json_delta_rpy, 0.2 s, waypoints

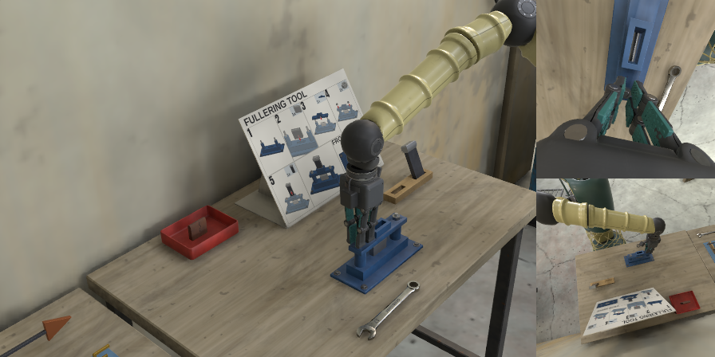R 683 167 114, -1 0 -100, -94 34 1, 13. Base. Camera 223 1330 988, 44 -74 -50, -87 -48 -5

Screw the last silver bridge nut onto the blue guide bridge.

{"arm": {"position": {"x": 2.0, "y": 0.7, "z": -0.1}, "rotation": {"roll": -0.4, "pitch": -0.3, "yaw": -27.9}, "grip": 0.06}, "base": {"forward": 0.0, "left": 0.1, "turn_left": 0.0}}
